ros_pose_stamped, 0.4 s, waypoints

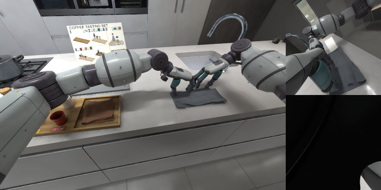R 774 -361 953, -4 20 -98, -17 96 20, 53, tips 21 21 153, 30 95 155, 6 95 154. L 714 -223 955, 3 -21 -98, -17 96 -21, 54, tips 21 -21 153, 30 -95 154, 6 -96 155. Base. Head 0 42. Camera 230 0 1363, 74 0 -67, 0 -100 0
right_pose: {position: {x: 0.7739, y: -0.3607, z: 0.9527}, orientation: {x: 0.086, y: -0.991, z: -0.102, w: 0.011}}
right_gripper: {position: 0.0535}
right_thumb: {thumb_x: 0.0209, thumb_y: 0.0211, thumb_z: 0.1531}
right_index: {index_x: 0.0298, index_y: 0.0950, index_z: 0.1546}
right_middle: {middle_x: 0.0059, middle_y: 0.0949, middle_z: 0.1543}
left_pose: {position: {x: 0.7139, y: -0.2231, z: 0.9548}, orientation: {x: -0.087, y: 0.990, z: -0.107, w: 0.008}}
left_gripper: {position: 0.0536}
left_thumb: {thumb_x: 0.0208, thumb_y: -0.0213, thumb_z: 0.1533}
left_index: {index_x: 0.0297, index_y: -0.0950, index_z: 0.1544}
left_middle: {middle_x: 0.0058, middle_y: -0.0956, middle_z: 0.1546}
base: {forward: 0.0000, left: 0.0000, turn_left: 0.000}
head: {pan: -0.002, tilt: 0.732}

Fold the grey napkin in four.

right_pose: {position: {x: 0.7746, y: -0.3607, z: 0.9432}, orientation: {x: 0.082, y: -0.992, z: -0.098, w: 0.011}}
right_gripper: {position: 0.0537}
right_thumb: {thumb_x: 0.0210, thumb_y: 0.0205, thumb_z: 0.1532}
left_pose: {position: {x: 0.7141, y: -0.2243, z: 0.9441}, orientation: {x: -0.087, y: 0.990, z: -0.107, w: 0.009}}
left_gripper: {position: 0.0540}
left_thumb: {thumb_x: 0.0209, thumb_y: -0.0210, thumb_z: 0.1533}
left_index: {index_x: 0.0297, index_y: -0.0951, index_z: 0.1544}
left_middle: {middle_x: 0.0059, middle_y: -0.0956, middle_z: 0.1546}
base: {forward: 0.0000, left: -0.0001, turn_left: 0.000}
